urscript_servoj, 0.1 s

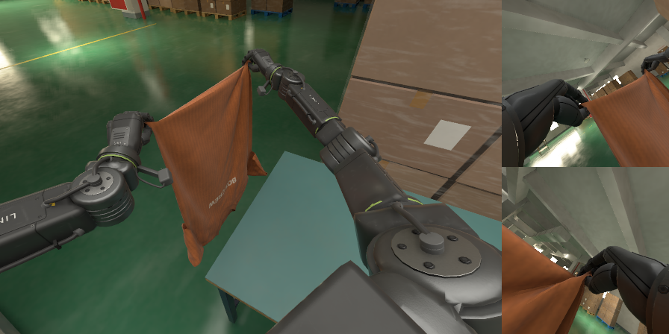R joints 59 45 -31 47 -36 16 93, 762 -476 526, 88 10 -46, 47 -4 88, 0, tips 7 44 100, 19 44 105, 2 50 108, -10 40 103, -23 42 92. L joints 87 24 -95 111 -11 -59 104, 573 -95 529, 68 -46 -56, -54 19 -82, 0, tips 13 -45 100, 18 -52 106, 2 -44 104, -11 -42 103, -23 -43 92. Torso joints 936. Base. Head -35 45. Camera 122 -49 808, 58 -40 -71, -57 -82 0
servoj([1.0301, 0.7809, -0.5408, 0.8182, -0.6272, 0.2711, 1.6181]) # right
rq_move(255) # right
set_thumb([0.007, 0.044, 0.100]) # right
set_index([0.019, 0.044, 0.105]) # right
set_middle([0.002, 0.050, 0.108]) # right
set_ring([-0.010, 0.040, 0.103]) # right
set_little([-0.023, 0.042, 0.092]) # right
servoj([1.5166, 0.4140, -1.6626, 1.9411, -0.1960, -1.0303, 1.8198]) # left
rq_move(255) # left
set_thumb([0.013, -0.045, 0.100]) # left
set_index([0.018, -0.052, 0.106]) # left
set_middle([0.002, -0.044, 0.104]) # left
set_ring([-0.011, -0.042, 0.103]) # left
set_little([-0.023, -0.043, 0.092]) # left
set_torso([0.936])
set_base([0.000, 0.000, 0.0000])
set_head([-0.6106, 0.7866])

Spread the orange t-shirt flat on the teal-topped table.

servoj([1.0272, 0.7668, -0.5098, 0.8050, -0.6762, 0.2845, 1.6390]) # right
set_thumb([0.017, 0.068, 0.084]) # right
set_index([0.016, 0.026, 0.095]) # right
set_middle([0.004, 0.036, 0.099]) # right
servoj([1.5170, 0.4171, -1.6672, 1.9429, -0.2001, -1.0300, 1.8252]) # left
set_thumb([0.017, -0.066, 0.085]) # left
set_index([0.016, -0.028, 0.096]) # left
set_middle([0.004, -0.037, 0.100]) # left
set_torso([0.919])
set_base([0.000, 0.000, 0.0005])
